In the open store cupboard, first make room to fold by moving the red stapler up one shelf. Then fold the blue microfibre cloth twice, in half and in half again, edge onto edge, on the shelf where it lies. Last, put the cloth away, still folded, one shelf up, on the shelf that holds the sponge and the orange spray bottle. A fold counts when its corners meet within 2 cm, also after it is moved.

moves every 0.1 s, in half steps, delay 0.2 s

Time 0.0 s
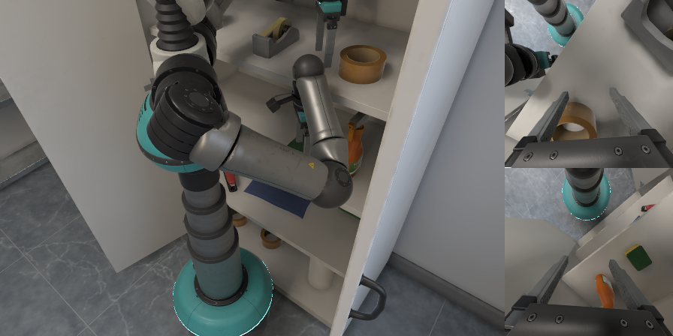C544 R525662430499600499489501599080e531627368 L540612467500600501488499599080e496563516

hold
R499524494504500499500e502498476 L487500490502500502500
R498562484508502499500e501494441 L467502477505500505500
R500584472512500498500e491500426 L455504453507498507500
R503586470513498496500 L452504432502494512500
R509584467509496493500 L453504420497490518500
R520582461505492491500 L456504415497490518500
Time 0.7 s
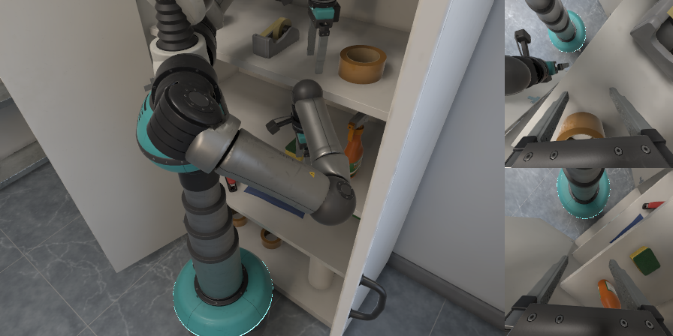C544 R525680424502600508489492599080e529628354 L530613455492600503486495599080e500560512

R525580457502488488500 L458510419497494518500
R529576456498486486500 L459518425499500520500
R535576455498486484500 L465524438501506520500e545498446
R535576453499484482500 L473528453501514518500e537502453
R533574452496484483500 L477532464502520516500
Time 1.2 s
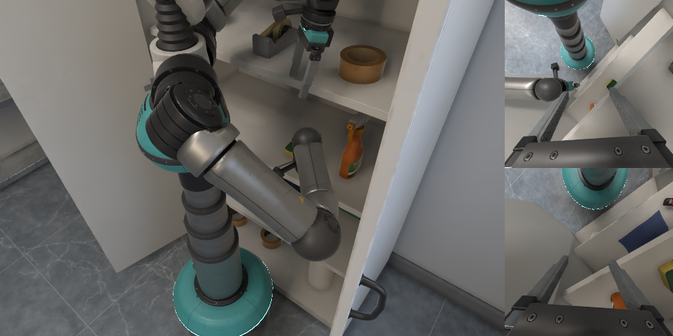C544 R532700414512599509477494597080e521632341 L520617436476597503485493599080e512557498

R533574454496486483500 L480536469502526516500
R535574455498486484500 L482540473504528517500
R535574453498484484500 L482542473506530517500
R523554467498488488500 L482542473504530517500
R510522485 L484542475503530519500
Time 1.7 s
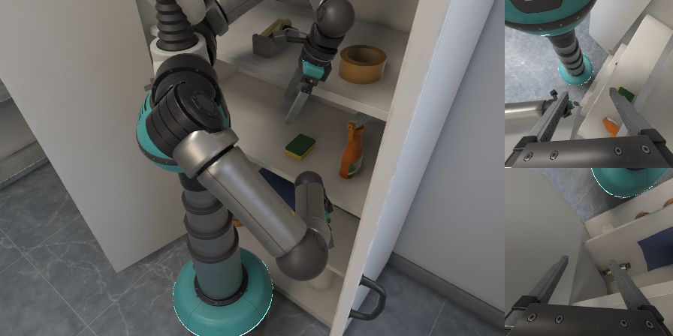C544 R541721401526596510462500593080e514635335 L515627427463592514511489599080e523563484

R502502498500500498500 L484542475506530517500
L482542473506530517500
L482540473504530517500
R500500500 L484540475504530517500
L484542475504528517500
